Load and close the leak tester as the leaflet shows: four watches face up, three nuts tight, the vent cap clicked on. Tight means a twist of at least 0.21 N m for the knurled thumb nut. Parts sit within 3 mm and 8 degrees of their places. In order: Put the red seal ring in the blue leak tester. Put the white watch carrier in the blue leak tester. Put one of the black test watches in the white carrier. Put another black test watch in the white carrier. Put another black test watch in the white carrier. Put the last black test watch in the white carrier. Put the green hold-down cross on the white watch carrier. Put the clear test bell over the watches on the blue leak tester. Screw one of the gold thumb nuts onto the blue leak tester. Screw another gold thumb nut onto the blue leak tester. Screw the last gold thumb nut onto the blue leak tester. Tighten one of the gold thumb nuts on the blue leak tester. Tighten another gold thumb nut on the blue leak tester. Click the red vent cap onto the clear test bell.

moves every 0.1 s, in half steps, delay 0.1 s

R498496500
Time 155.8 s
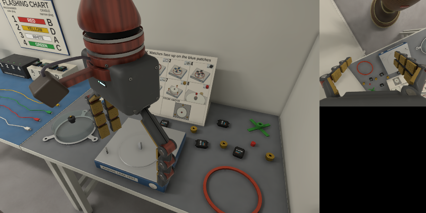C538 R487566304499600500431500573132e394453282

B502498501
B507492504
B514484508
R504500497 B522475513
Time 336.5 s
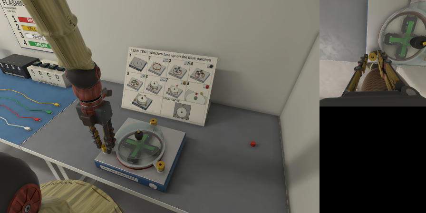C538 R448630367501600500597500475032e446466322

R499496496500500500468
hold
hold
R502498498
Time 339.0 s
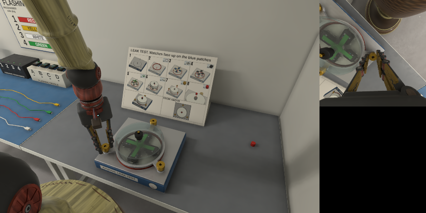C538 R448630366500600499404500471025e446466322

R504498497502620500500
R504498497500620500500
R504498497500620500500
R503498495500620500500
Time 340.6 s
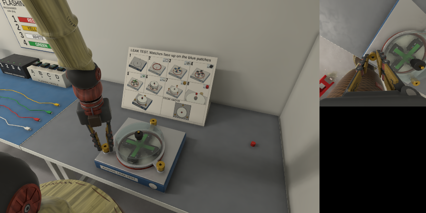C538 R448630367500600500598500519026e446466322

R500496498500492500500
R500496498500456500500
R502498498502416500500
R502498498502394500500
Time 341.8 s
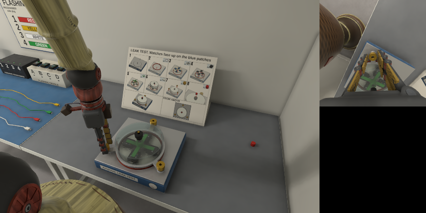C538 R448630366500600500475500597032e446466322

R501498496500388500500
R501498496500388502500
R501496496500388502500
R502496498500388500500
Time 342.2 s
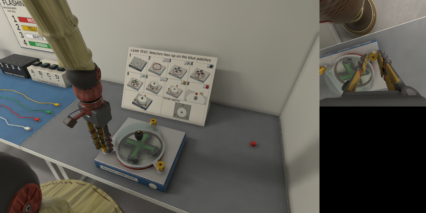C538 R448630366500600499414500551032e446466322

R500496498500394500500
R500498498500432500500
R500496498502472500500
hold
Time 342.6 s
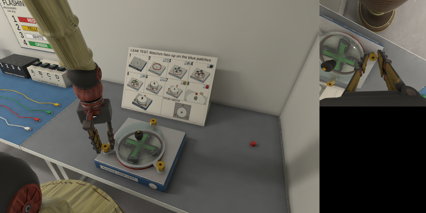C538 R448630366500600499401500486032e446466322

R501496496500500500468
hold
hold
hold
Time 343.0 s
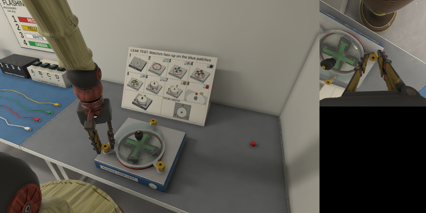C538 R448630366500600499401500484032e446466322

R500498498
hold
hold
hold
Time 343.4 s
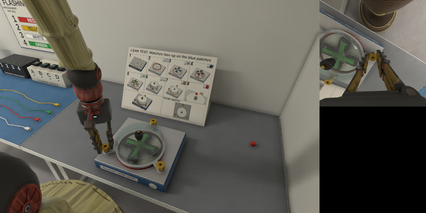C538 R448630366500600499401500484026e446466322

hold
hold
hold
hold
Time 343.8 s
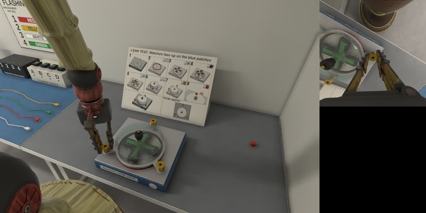C538 R448630366500600499401500484025e446466322

R502496498500546500500
R502498498500592500500
R502496498500618500500
R502496498500620500500
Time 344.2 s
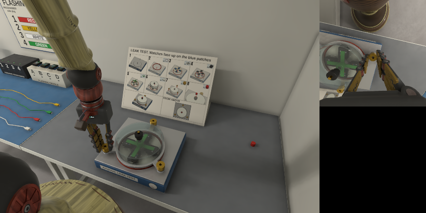C538 R448630366499600499403500523025e446466322

R502496498500620498500
R502496500500620498500
R502496500500620498500
R502496500502620498500
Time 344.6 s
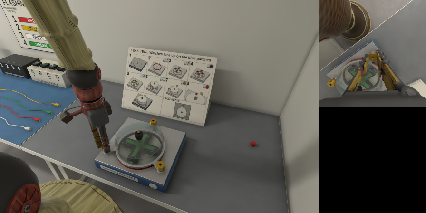C538 R448630366499600499452500587025e446466322

R502496498502620498500
R502496498500620500500
R502496498500620500500
R501496496500620500500
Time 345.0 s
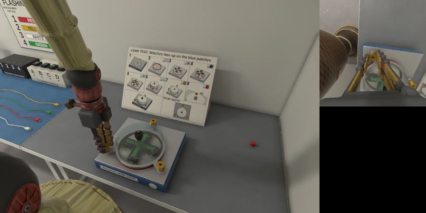C538 R447630366499600500531500595025e446466322

R501496496500622498500
R501496494500616498500
R501496494500578498500
hold
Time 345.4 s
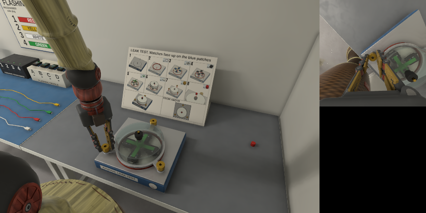C538 R448630367500600501585500553027e446466322

hold
hold
R500496498500528502500
R500496498500548502500
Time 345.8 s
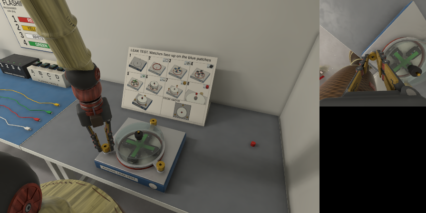C538 R448630366500600501592500539025e446466322

R502496498500540500500
R501496496500518498500
hold
R501496496500502500500
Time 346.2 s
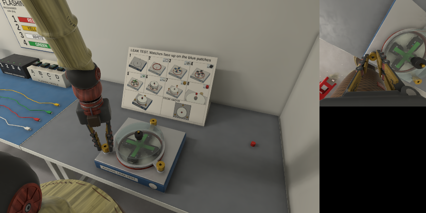C538 R448630367500600500598500518025e446466322

hold
hold
hold
R501496496500500500514
R501496496500500500507
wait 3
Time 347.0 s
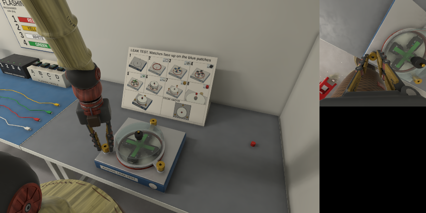C538 R448630366500600500598500518027e446466322

hold
R500498498
hold
R499484496
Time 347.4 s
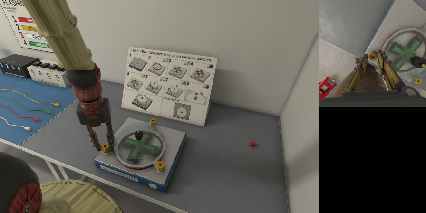C538 R448630366500600500598500518032e446466322

R501460496
R510442503500482500505
R524440513500448500500
R538450525500420500500
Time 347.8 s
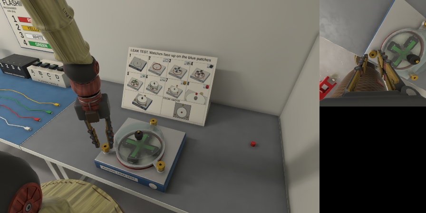C538 R448625366500600501598500518032e446462316

R547462536500410500500
R552472541500408500500
R552480539500406500500
R552486539500406498500
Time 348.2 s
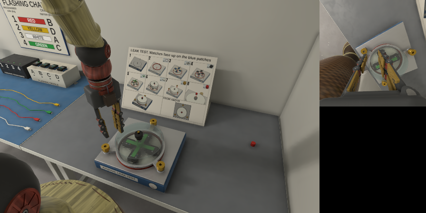C538 R457616373499600501570500572037e449460314

R554492537500406498500
R554494539500406498500
R554494541502406500500
R554494541502406500500
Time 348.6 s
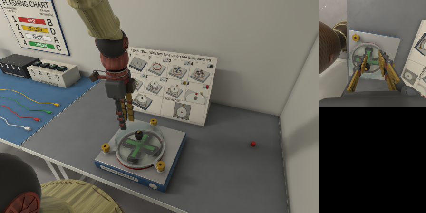C538 R466614380499600500519500598037e454462319

R556494541502406500500
R556498541500406498500
R554504539500406498500
R552514537502406498500
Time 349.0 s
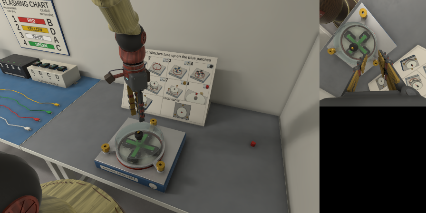C538 R477614389499600500455499589037e459465325

R549526534502406500500
R542540524502416500500
R528554514502434500500
R513556504502458498500
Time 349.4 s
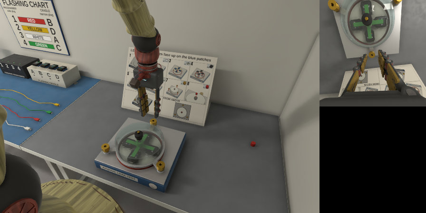C538 R489620397499600499407499538037e465471333

R502548500502480498500
R497532496502494498463
hold
R502500498
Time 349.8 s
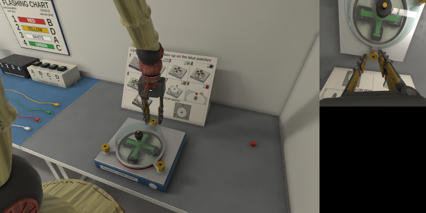C538 R490630398500600499402500519037e468476339

hold
hold
hold
hold
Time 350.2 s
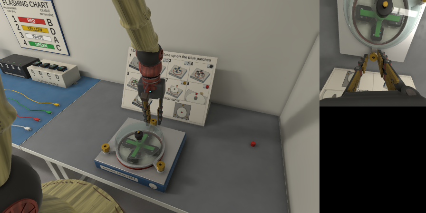C538 R490630398500600500402500519029e468477340

hold
R504496497500500500500
R503496495
hold
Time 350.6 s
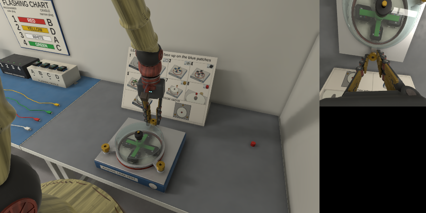C538 R490630399500600500402500519026e468477340

hold
R503496495500546500500
R503496495500592500500
R503496495500618500500
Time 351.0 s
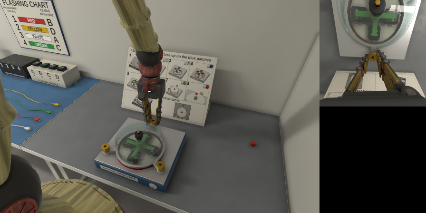C538 R490630399499600500407500537025e468477340

R503496495500620500500
R501496496500622500500
R501494496500622500500
R501494496500622500500
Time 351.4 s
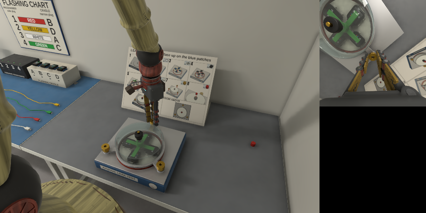C538 R490630399499600500455500589025e468477339

R501494496500620500500
R501496496500622500500
R501496496500622498500
R503496494500622498500
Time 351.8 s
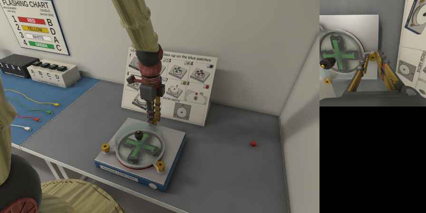C538 R489630399499600500544500590025e468477340

R503498492500622498500
R501498494500622500500
R499498494500614500500
R502498498498576500500
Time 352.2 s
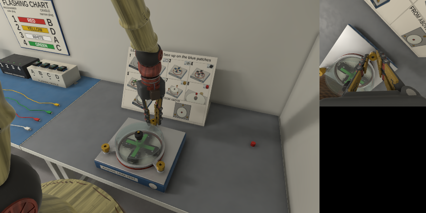C538 R489630399500600501596500528026e468476339

R501498496
hold
R501498494500502500500
hold
hold
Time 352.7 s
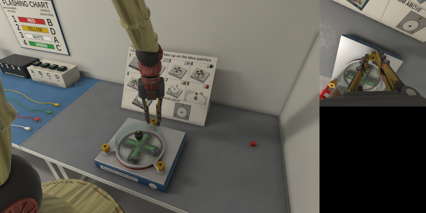C538 R490630399500600501600500506025e468477339

R501498494500502500514
R501498494500502500507
hold
hold
hold
